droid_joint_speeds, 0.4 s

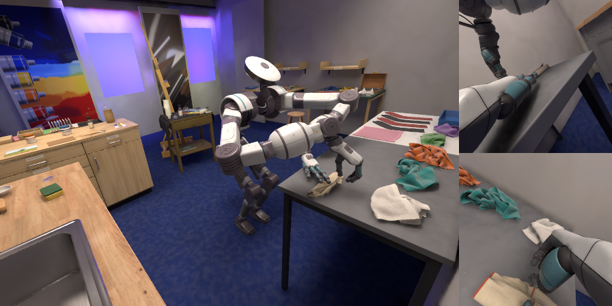R joints 109 47 -65 108 62 -82 55, 785 -145 874, -13 11 -98, 99 6 -13, 20, tips 22 38 153, 30 78 155, 6 78 154. L joints 129 25 -121 129 4 -67 107, 623 -125 748, 36 -22 -91, -78 47 -42, 35, tips 73 -128 92, 38 -177 119, 6 -190 125. Torso joints 281. Base. Camera 1107 -1068 1407, -72 57 -41, 65 76 -8

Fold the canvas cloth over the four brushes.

[0.06, -0.06, 0.01, -0.14, 0.04, -0.01, -0.09, 0.83, 0.000, 0.000, 0.000, 0.000, 0.000, 0.000, 0.000, 0.000, 0.000, 0.02, -0.01, -0.01, -0.03, 0.02, 0.01, 0.02, 0.71, 0.000, 0.000, 0.000, 0.000, 0.000, 0.000, 0.000, 0.000, 0.000, -0.002, 0.000, 0.000, 0.000]
